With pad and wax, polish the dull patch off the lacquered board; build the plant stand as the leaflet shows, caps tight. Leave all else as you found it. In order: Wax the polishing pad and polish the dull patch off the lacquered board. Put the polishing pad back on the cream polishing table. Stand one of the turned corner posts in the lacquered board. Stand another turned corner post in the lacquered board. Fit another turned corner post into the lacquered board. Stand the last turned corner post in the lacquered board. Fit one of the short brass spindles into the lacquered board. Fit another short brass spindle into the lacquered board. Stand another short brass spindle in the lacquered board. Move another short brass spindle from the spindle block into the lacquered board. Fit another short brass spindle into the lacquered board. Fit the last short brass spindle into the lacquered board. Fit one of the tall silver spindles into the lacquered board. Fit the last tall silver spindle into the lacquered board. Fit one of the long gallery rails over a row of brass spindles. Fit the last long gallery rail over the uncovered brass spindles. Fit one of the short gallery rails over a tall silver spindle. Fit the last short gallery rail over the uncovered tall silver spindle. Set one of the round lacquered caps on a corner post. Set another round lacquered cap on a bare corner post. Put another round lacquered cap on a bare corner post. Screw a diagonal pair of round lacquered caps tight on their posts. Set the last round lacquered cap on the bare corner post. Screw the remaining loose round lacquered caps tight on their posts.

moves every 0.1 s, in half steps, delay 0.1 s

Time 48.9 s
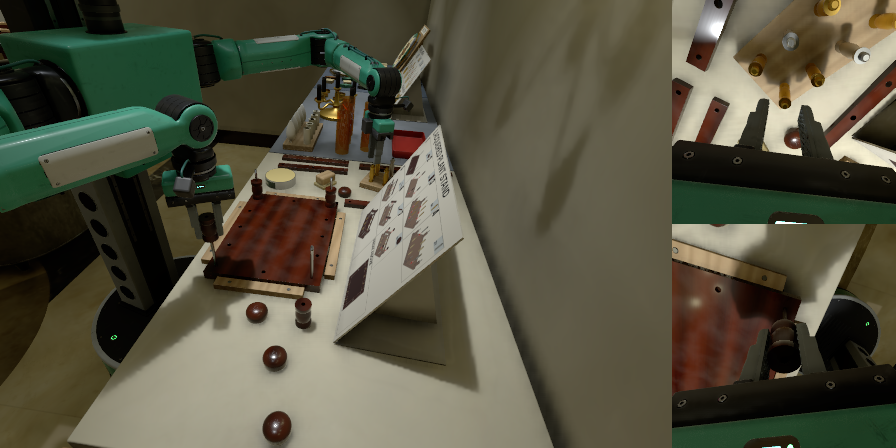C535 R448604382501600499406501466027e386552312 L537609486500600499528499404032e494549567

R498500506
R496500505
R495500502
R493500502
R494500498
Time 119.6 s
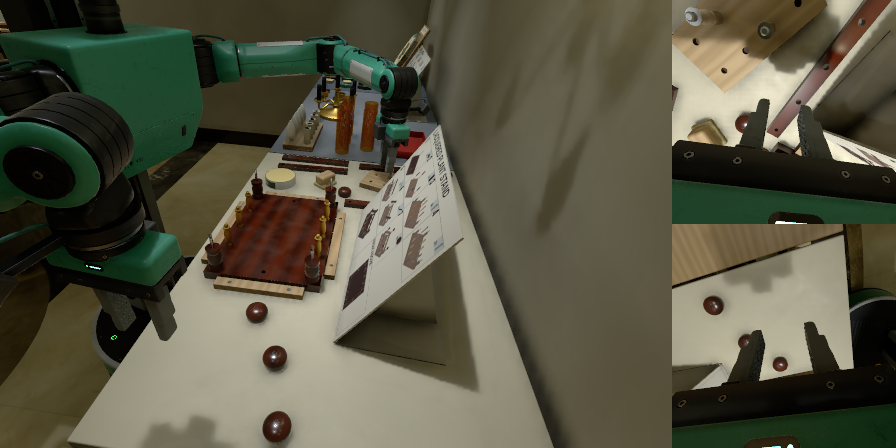C535 R454585314501600500402501521043e361548308 L544604465501600500527500404031e501551546

L556504551
L547508542
L532508530
L512504515
L501500504
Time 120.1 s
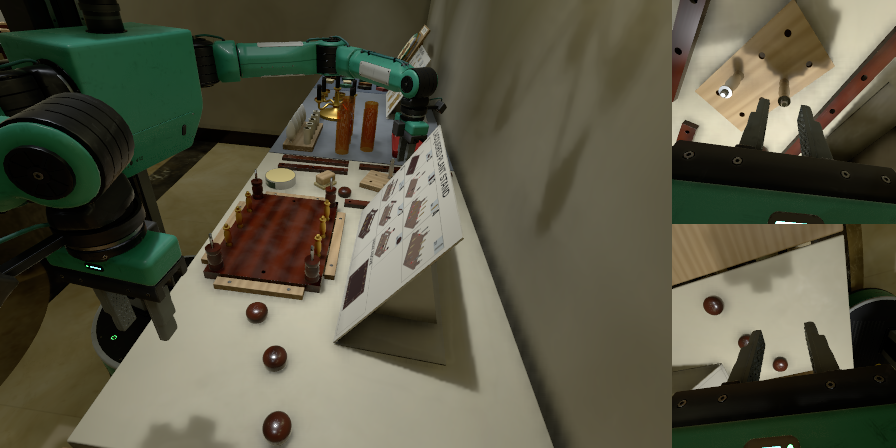C535 R454585314501600500402501521043e361548308 L557606476500600500528500404031e501552549

hold
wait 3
L498498499
hold
hold
L497498501
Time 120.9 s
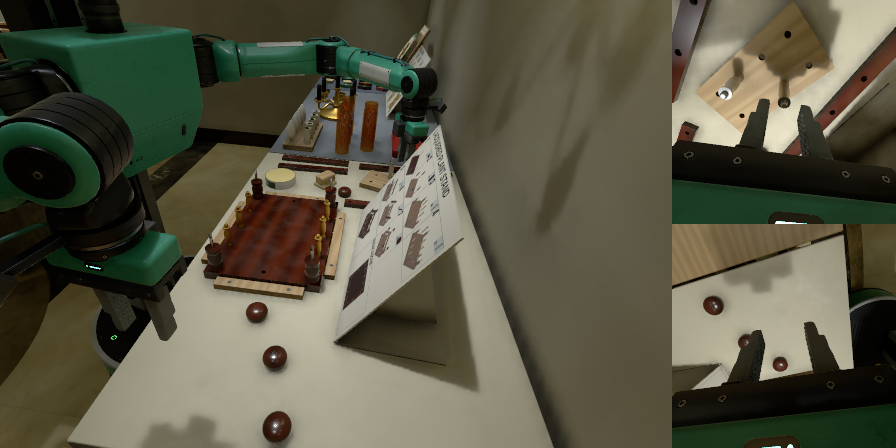C535 R454585314501600500402501521043e361548308 L557606476501600500528500404031e501552549

hold
L497502501
L499524502
L499546502
L499556502
L499556502e503520492
L499540502
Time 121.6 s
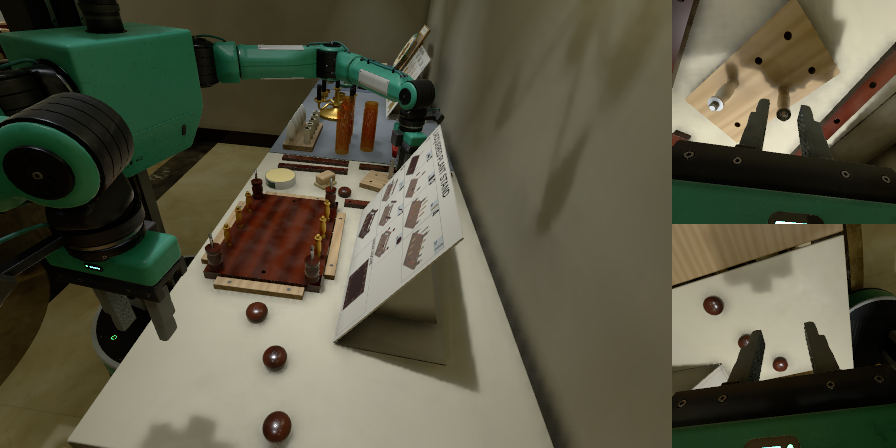C535 R454585314501600500402501521043e361548308 L557615476500600500528500404031e501556549

L497522501
L497508503
hold
L499498502
L500498500500500500469
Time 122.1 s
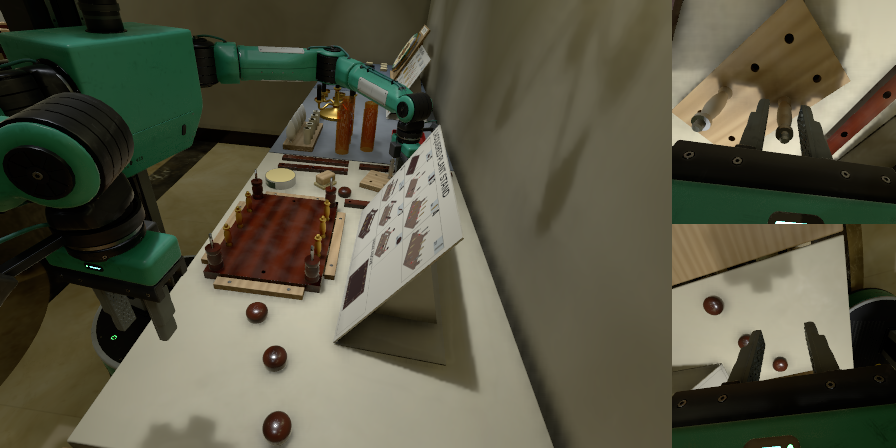C535 R454585314501600500402501521043e361548308 L557621476501600500528500404031e501558549

hold
hold
hold
L497494503
L497470503
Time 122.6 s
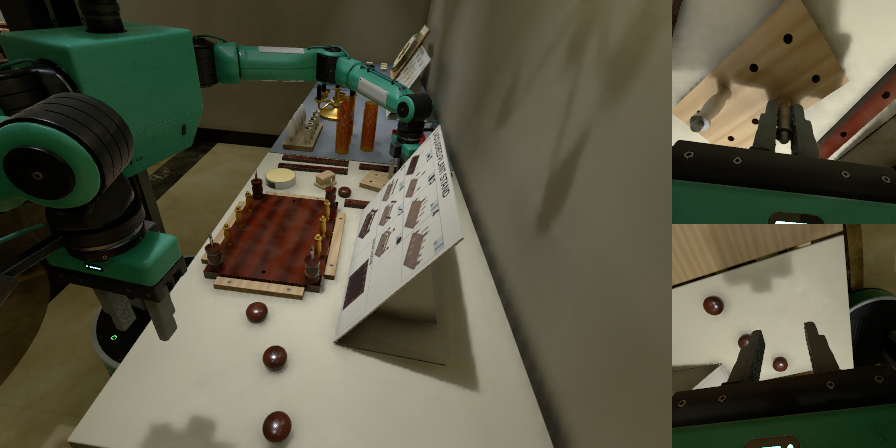C535 R454585314501600500402501521043e361548308 L557621476500600500527500404014e501558549

L492444497
L467440480
L437452461
L425464448e502480488
L420470443
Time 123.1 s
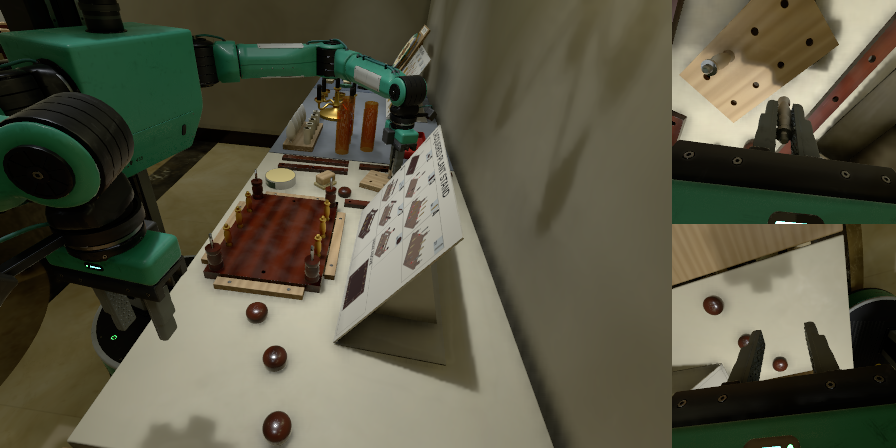C535 R454585314501600500402501521043e361548308 L548609470501600500528500404014e501554549

L421474441
L421476441
L422480437
L423480435e508488454
L426482434e507486449
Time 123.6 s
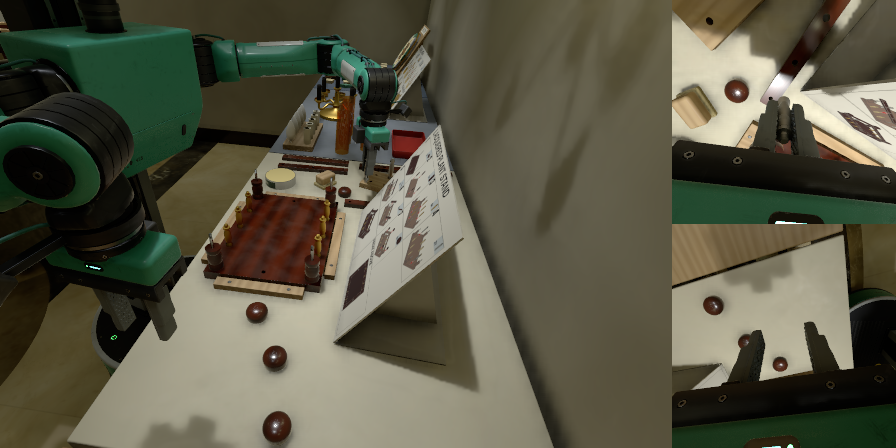C535 R454585314501600500402501521043e361548308 L527603453501600500528500404014e502550543

L426482432e506492445
L427486430e505492436
L429488429e503492429
L431488430e501492430
L432488428e498492427
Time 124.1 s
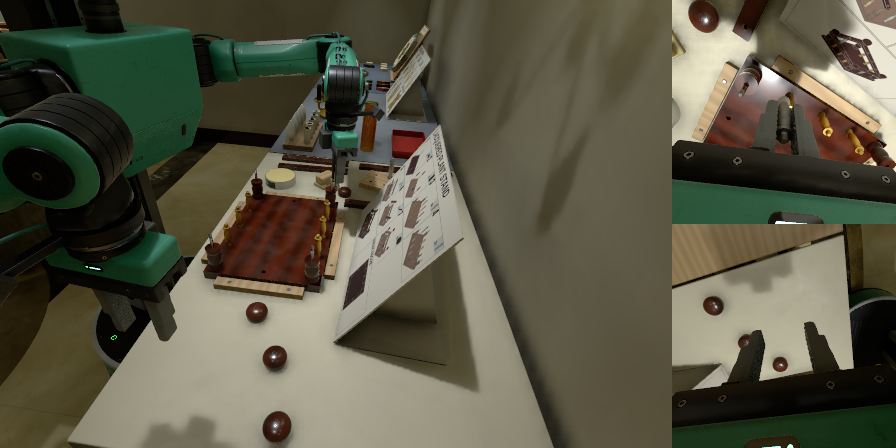C535 R454585314501600500402501521043e361548308 L508599433501600500528500404014e503547527

L433492424
L436494423
L438498421
L441500420
L442504418e478502412
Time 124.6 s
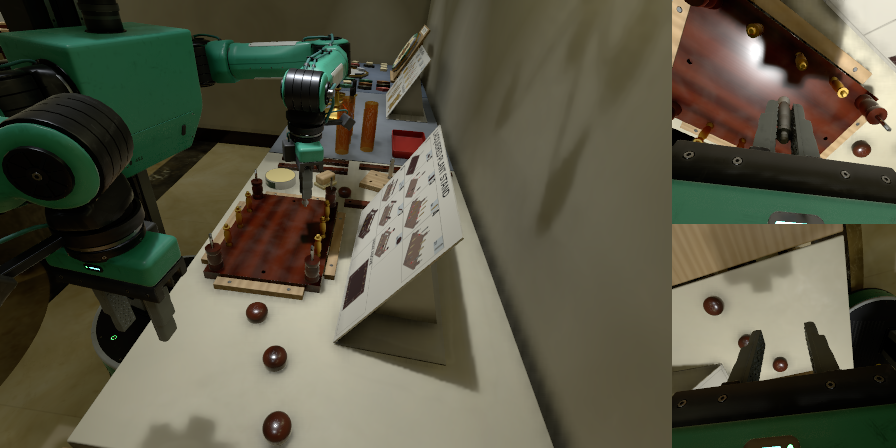C535 R454585314501600500402501521043e361548308 L491598411501600500528500404014e501545505

L443510419e473504412
L448518418e469508413
L454526420e466516416
L462536427e466524427
L470548439e469530438
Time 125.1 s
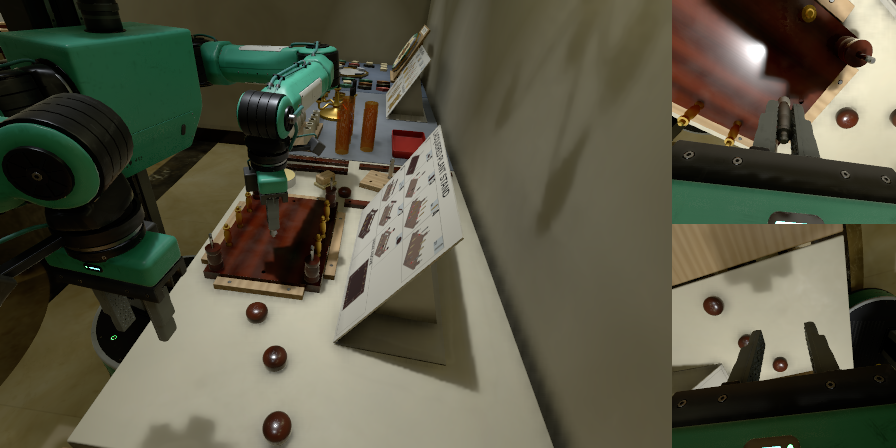C535 R454585314501600500402501521043e362548308 L477604388501600500528500404014e494547481

L482554460
L490552480
L496530494
hold
hold
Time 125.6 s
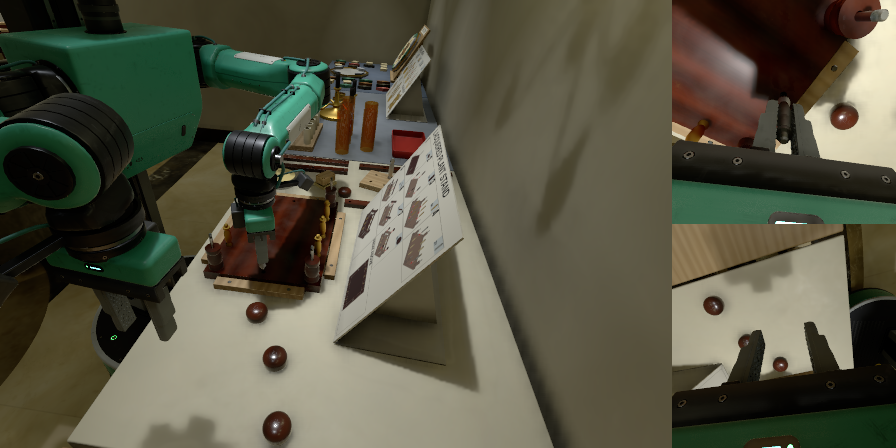C535 R454585314501600500402501521043e362548308 L474616380501600500528500404014e489554471

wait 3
L501496504
hold
hold
L499498504
hold
hold
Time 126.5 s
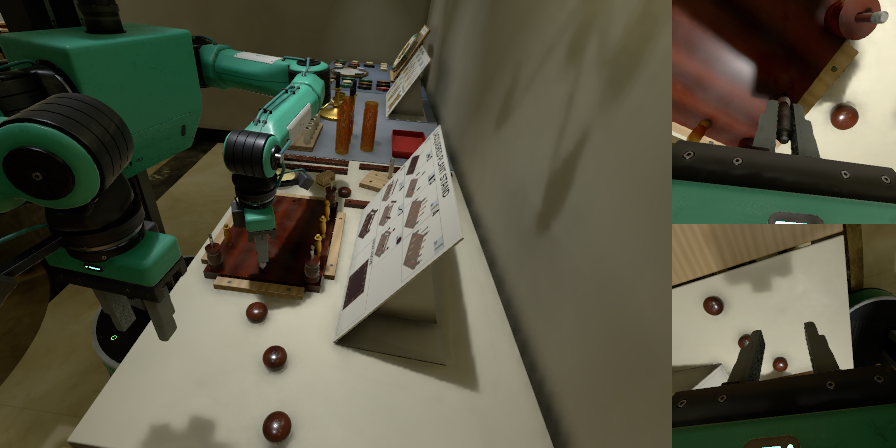C535 R454585314501600500402501521043e362548308 L474615380501600500528500404014e489554471

L499502502
L499506502
L499508502
L499508502
L499508504
L499508504
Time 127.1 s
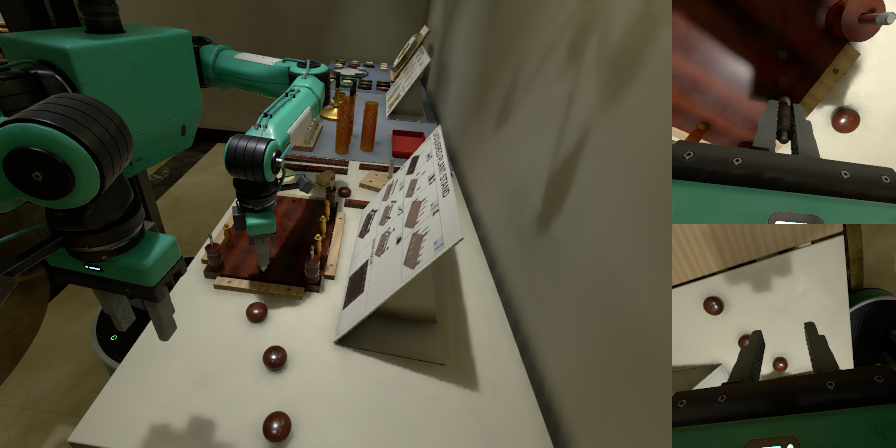C535 R454585314501600500402501521043e362548308 L474617380501600500528500404014e489555471

L499508502
L499510502
hold
hold
hold
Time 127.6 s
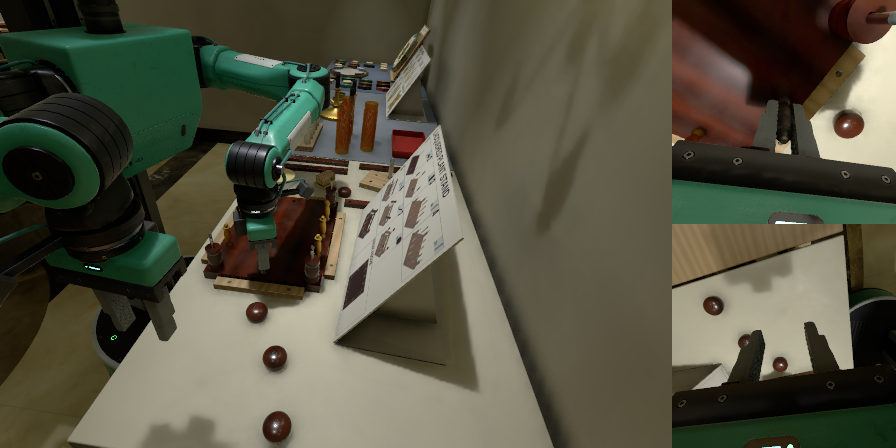C535 R454585314501600500402501521043e362548308 L474620380501600500528500404014e489557471

L499498504500500500514
hold
hold
hold
L497482501
L497454501
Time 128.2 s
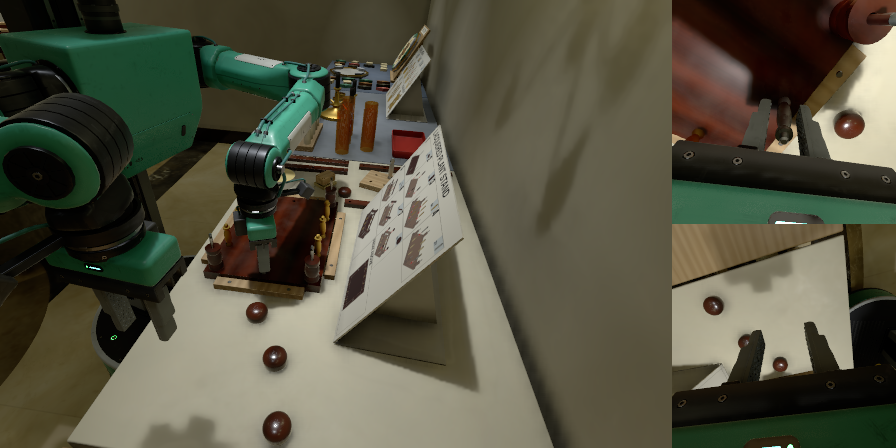C535 R454585314501600500402501521043e362548308 L474620381500600500528500404028e489557471

L503432510e501462503
L512424521e507456515
L528438541
L547466567
L559486586
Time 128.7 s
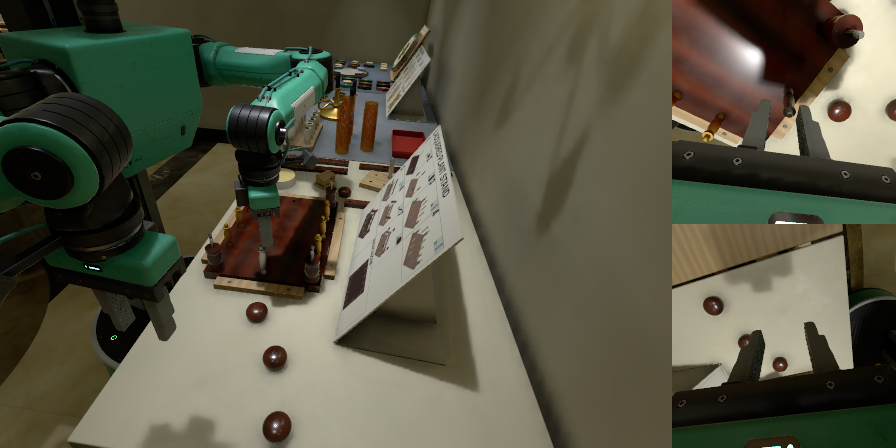C535 R453585314501600500402501521043e362548308 L477605385501600500528500404028e491548476

L561494591e536494586
L560496589
L559496586
L558498588
L560498589
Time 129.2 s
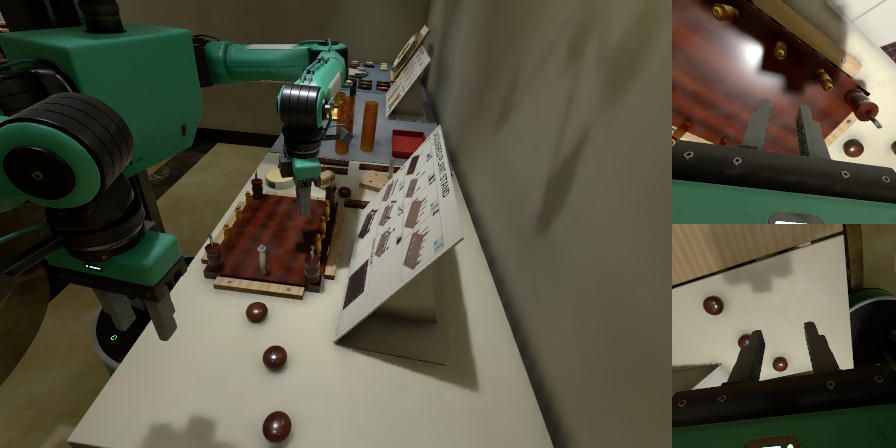C535 R454585314501600500402501521043e361548308 L493603408501600500527500404028e500547500

L560496589e512500582
L560496589e508500581
L558498588500500500503e504502580
L560500589e500504578
L561500587e497506575
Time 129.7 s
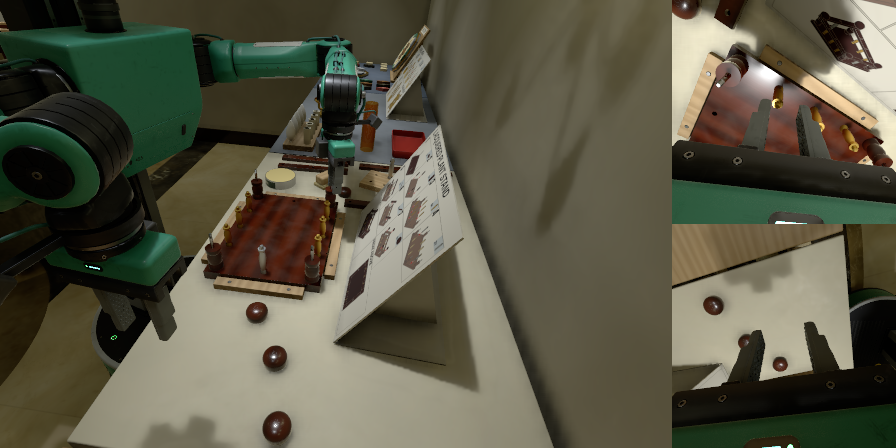C535 R454585314501600500402501521043e361548308 L510603432500600500528500404031e504548524

L560500589e494508572
L560500589e491504569
L558500588e489502562
L560498589
L560500589
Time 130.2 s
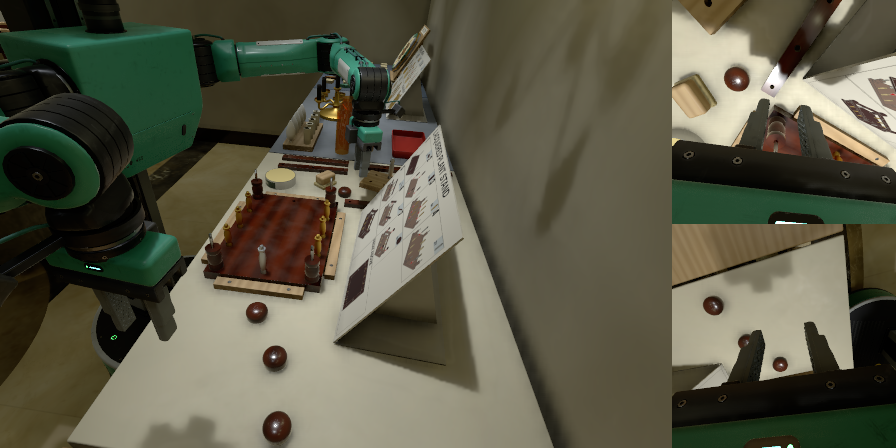C535 R454585314501600500402501521043e361548308 L526603455500600500527500404031e502549544

L561502587
L561504587
L557504585e485502543
L554504582e484498539
L549504572
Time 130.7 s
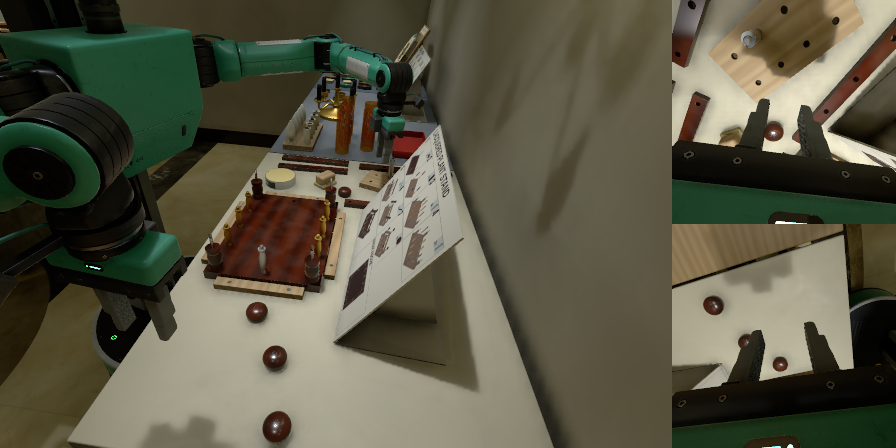C535 R454585314501600500402501521043e361548308 L543604479500600500527500404031e497551559

L541508559
L528506541
L512502521
hold
hold
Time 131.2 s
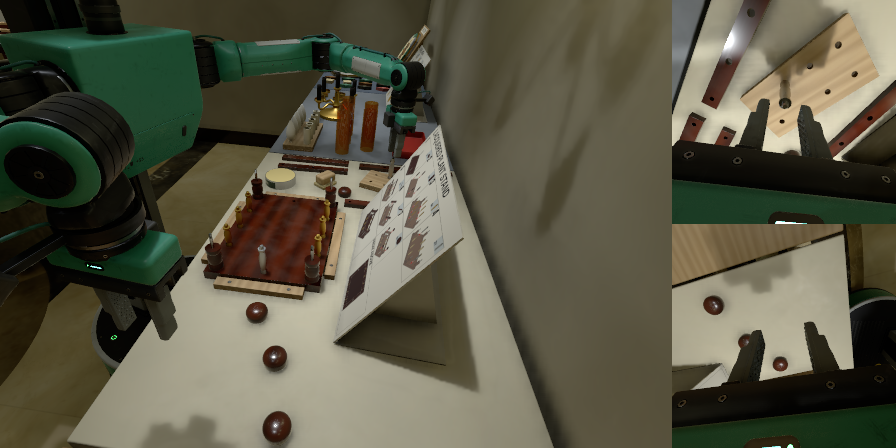C535 R454585314501600500402501521043e362549308 L552606492500600500527500404031e495552565

hold
hold
L498500499
hold
hold
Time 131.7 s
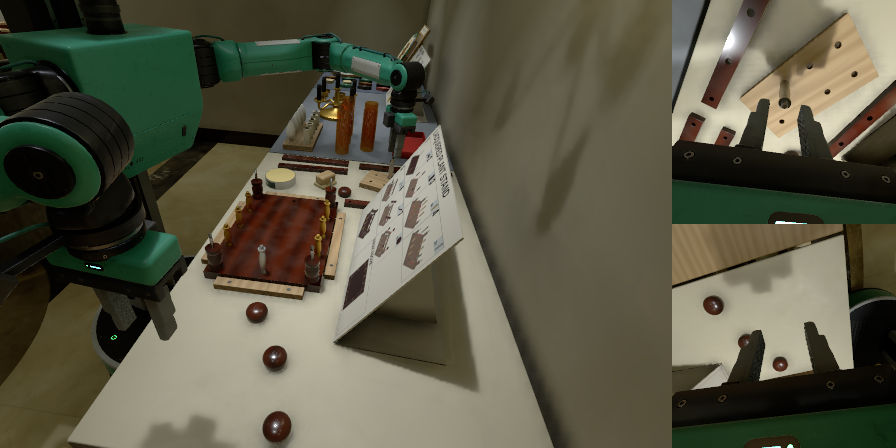C535 R454585314501600500402501521043e362549308 L552606492500600500528500404031e495552565

hold
L498524499
L498548499
L497560501
L497556501e501518498
L497542501
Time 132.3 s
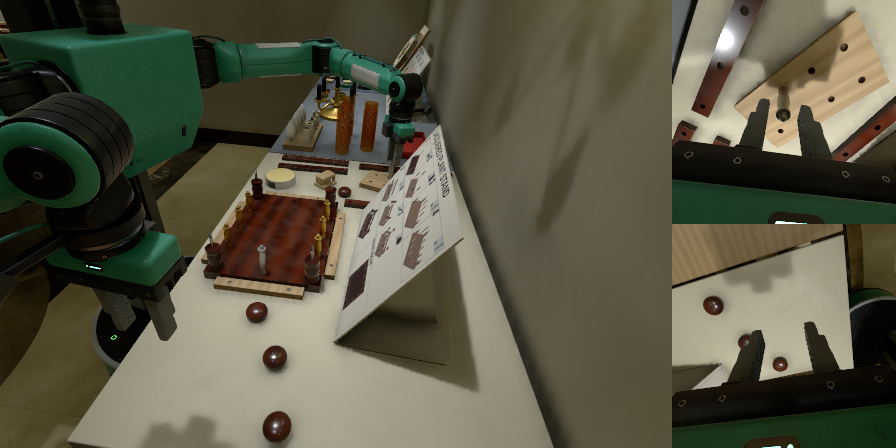C535 R454585314501600500402501521043e362549308 L552615492500600500528500404031e495556564

L499522502
L499510502
hold
hold
L497496501498500499469
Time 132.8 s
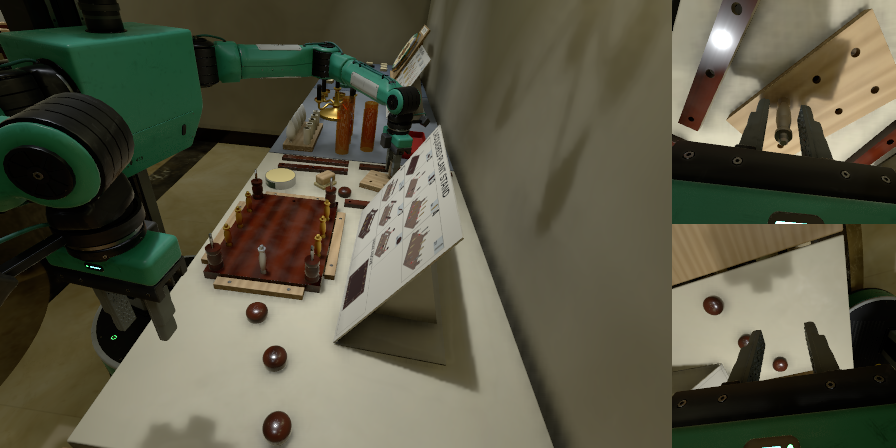C535 R454585314501600500402501521043e361548308 L552621492500600500527500404031e496557564

hold
hold
hold
L497494501
L496472499
L489450496
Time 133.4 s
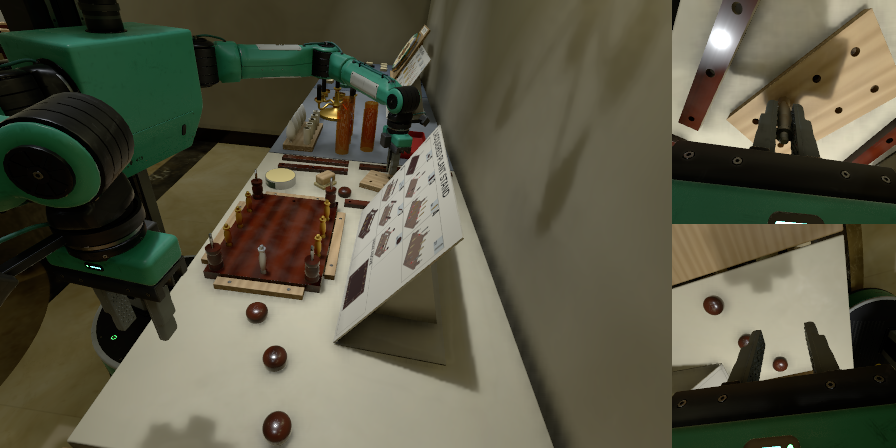C535 R454585314501600500402501521043e361548308 L552621492500600500527500404014e495557565

L460454480
L431476461
L417488452e501492496
L411492450e503490492
Re506502500 L411496450
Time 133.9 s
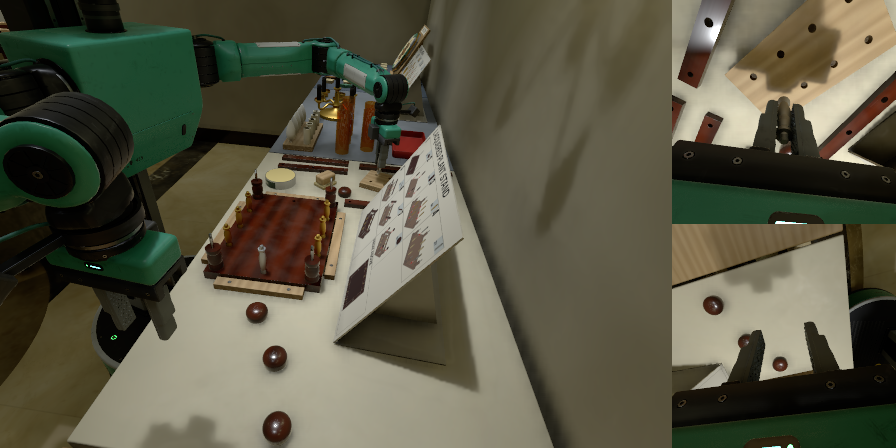C535 R454585314501600500402501521043e361548308 L539613484501600500527499404014e495554566

L410498450
L411496450
L411500452
L411500450
L412500448
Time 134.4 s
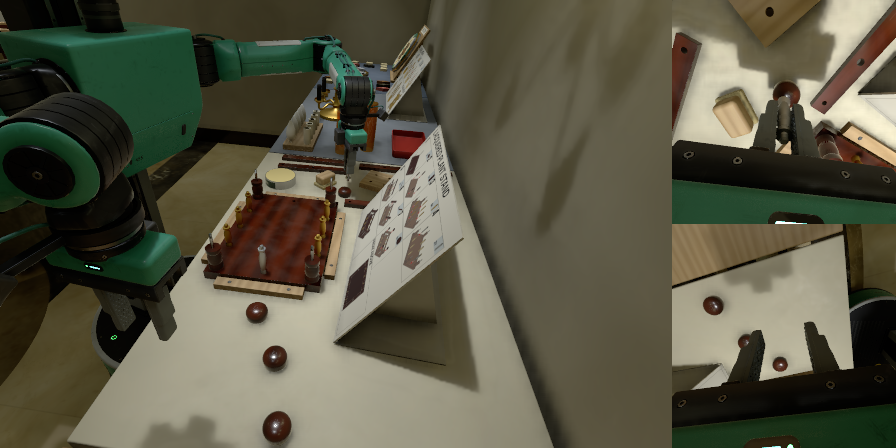C535 R454585314501600500402501521043e361548308 L515612470501600500528499404014e497553561

L412500448
L413502451
L416504454
L423506459
L434510464
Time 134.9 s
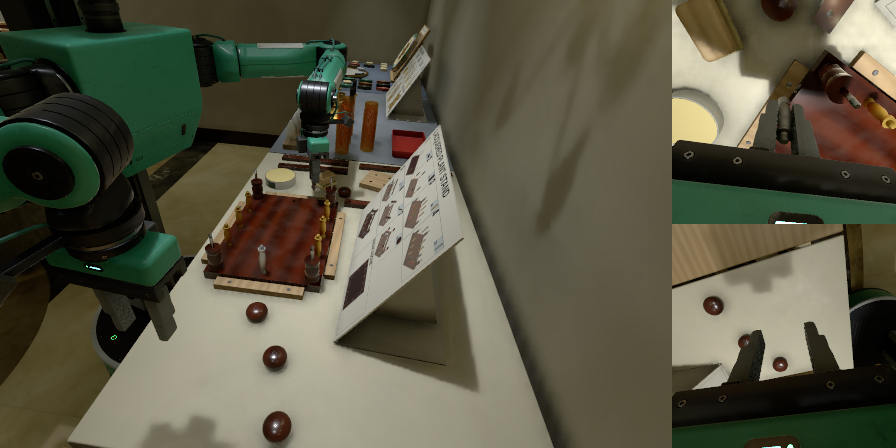C535 R454585314501600500402501521043e362548308 L492613456501600500528499404014e501554548

L450512472500500500500
L471506486
hold
hold
hold
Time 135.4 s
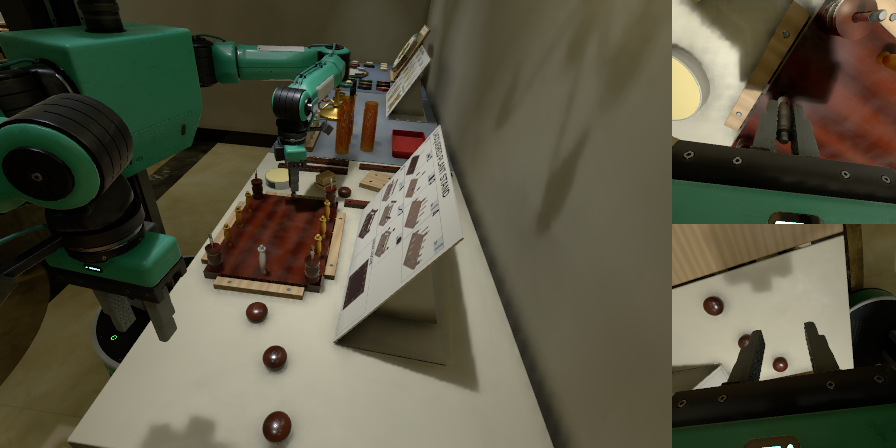C535 R454585314501600500402501521043e362548308 L481615450501600500528500404014e503555539

L499498502
hold
L499500502
L497504501
L497508501
L499510502e501502498
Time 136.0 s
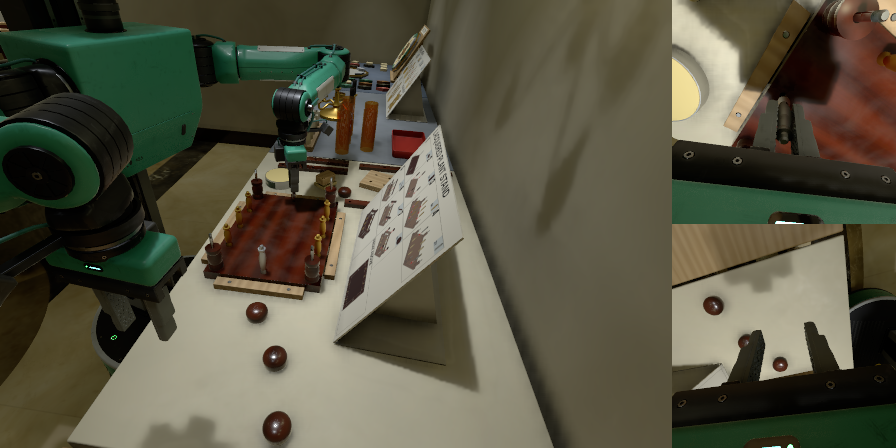C535 R454585314501600500402501521043e362548308 L481616450501600500528499404014e503555539

L499510504e500500500
L499510504
L499510502
L499510502
L497506501
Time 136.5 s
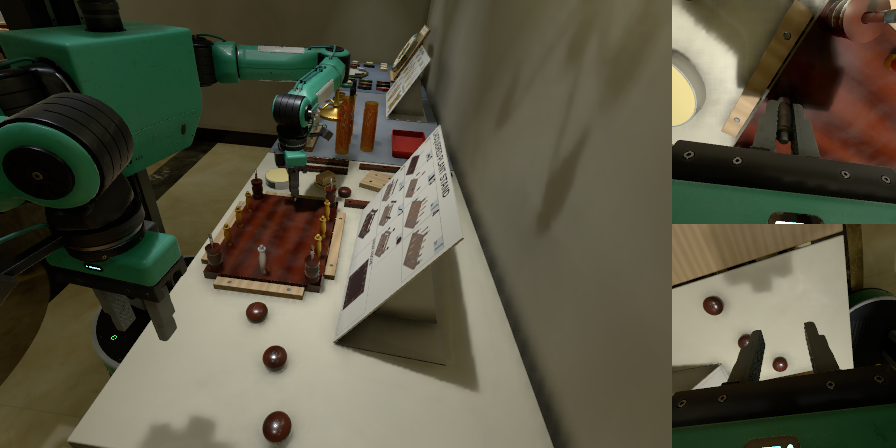C535 R454585314501600500402501521043e361548308 L481619450501600500528500404014e503556539

L497502501
hold
hold
L499500502500500500514
hold
hold
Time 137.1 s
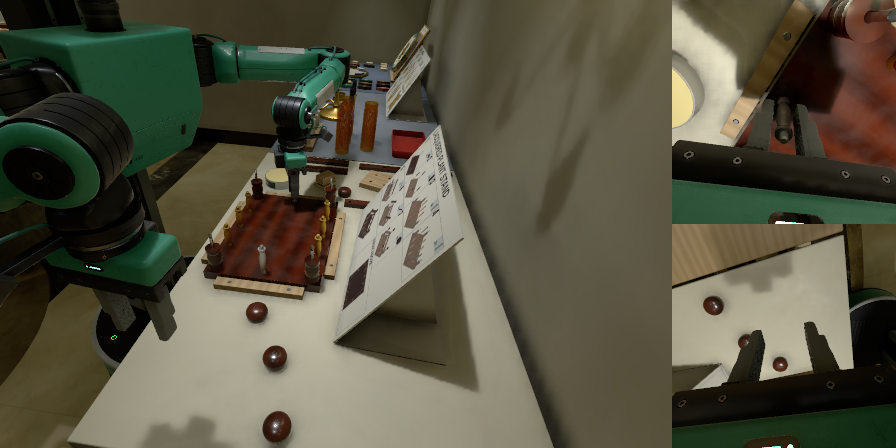C535 R454585314501600500402501521043e361548308 L481620450501600500528500404028e503557538

hold
L499482502
L497454501
L502434505
L512428513499502502500
